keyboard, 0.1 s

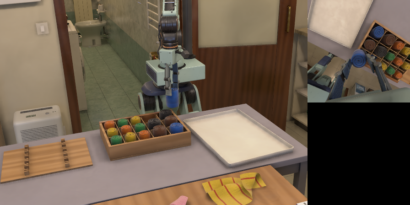R 48 610 1602, 0 100 0, -48 0 -88, 57. Base. Camera 801, -2 39 92, 100 5 0

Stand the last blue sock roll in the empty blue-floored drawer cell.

> a23 s5 x5
